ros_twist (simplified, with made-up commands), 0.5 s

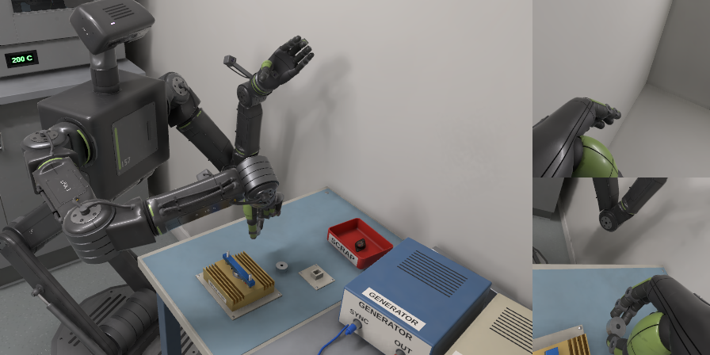R 486 -90 93, 0 0 -100, -30 95 0, 17, tips 15 31 124, 24 64 125, 6 63 125, -10 41 57, -22 41 51. L 418 145 393, 44 -83 33, -48 -53 -69, 96, tips 15 12 123, 21 -106 124, 4 -106 125, -13 -107 122, -28 -104 102. Base. Camera 861 -874 756, -35 78 -52, 90 44 5

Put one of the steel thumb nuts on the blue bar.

right_twist: {linear: {x: -0.050, y: -0.126, z: -0.011}, angular: {x: 0.00, y: 0.00, z: 0.76}}
right_gripper: {position: 0.002}
right_thumb: {thumb_x: 0.002, thumb_y: 0.012, thumb_z: -0.007}
right_index: {index_x: -0.001, index_y: -0.007, index_z: -0.001}
right_middle: {middle_x: 0.000, middle_y: -0.006, middle_z: -0.005}
right_ring: {ring_x: 0.000, ring_y: 0.005, ring_z: -0.003}
right_little: {little_x: 0.000, little_y: 0.000, little_z: 0.000}
left_twist: {linear: {x: 0.000, y: -0.001, z: 0.000}, angular: {x: 0.00, y: 0.00, z: 0.00}}
left_gripper: {position: 0.096}
left_thumb: {thumb_x: 0.000, thumb_y: 0.000, thumb_z: 0.000}
left_index: {index_x: 0.000, index_y: 0.000, index_z: 0.000}
left_middle: {middle_x: 0.000, middle_y: 0.000, middle_z: 0.000}
left_ring: {ring_x: 0.000, ring_y: 0.000, ring_z: 0.000}
left_little: {little_x: 0.000, little_y: 0.000, little_z: 0.000}
cmd_vel: {linear: {x: 0.000, y: 0.000}, angular: {z: 0.000}}
